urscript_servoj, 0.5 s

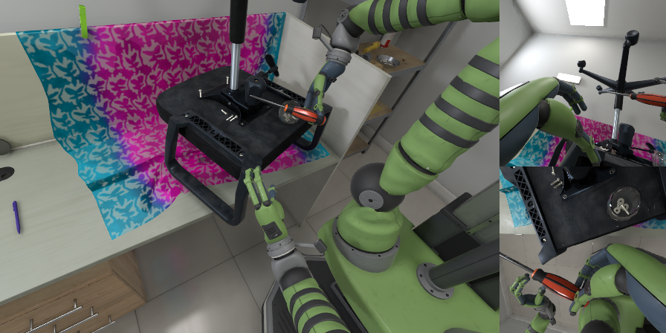R joints 67 -30 -30 125 12 84 21, 97 -458 419, 58 73 -36, -4 -42 -91, 27, tips 16 18 147, 23 60 144, 7 61 144. L joints -24 74 29 112 -54 -73 23, 278 -399 302, -41 -91 -7, -55 31 -78, 75, tips 15 4 144, 23 -86 144, 6 -85 144. Torso joints 469. Camera 537 -124 785, -39 -52 -76, -87 49 11
servoj([1.1653, -0.5152, -0.5281, 2.1854, 0.2045, 1.4650, 0.3653]) # right
rq_move(197) # right
set_thumb([0.016, 0.018, 0.147]) # right
set_index([0.023, 0.060, 0.144]) # right
set_middle([0.007, 0.061, 0.144]) # right
servoj([-0.4239, 1.2979, 0.5136, 1.9609, -0.9387, -1.2807, 0.4080]) # left
rq_move(93) # left
set_thumb([0.015, 0.004, 0.144]) # left
set_index([0.023, -0.086, 0.144]) # left
set_middle([0.006, -0.085, 0.144]) # left
set_torso([0.469])

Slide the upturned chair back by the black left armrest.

servoj([1.1645, -0.5138, -0.5298, 2.1870, 0.2050, 1.4627, 0.3631]) # right
rq_move(229) # right
set_thumb([0.019, 0.055, 0.144]) # right
set_index([0.020, 0.036, 0.134]) # right
set_middle([0.006, 0.048, 0.138]) # right
servoj([-0.3222, 1.4415, 0.5229, 1.9876, -0.7527, -1.2761, 0.5520]) # left
rq_move(94) # left
set_middle([0.006, -0.086, 0.144]) # left
set_torso([0.470])
